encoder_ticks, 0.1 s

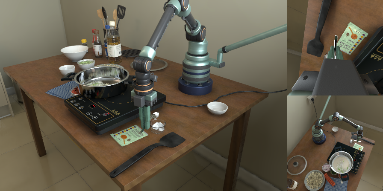R joints -18 48 79 55 0, 473 152 60, -3 -1 -100, 31 -95 0, 7. Camera 948 721 556, -57 -69 -45, -76 65 -3
1845,2589,2943,2679,2048,7

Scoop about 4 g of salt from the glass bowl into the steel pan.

1895,2548,2969,2693,2051,0
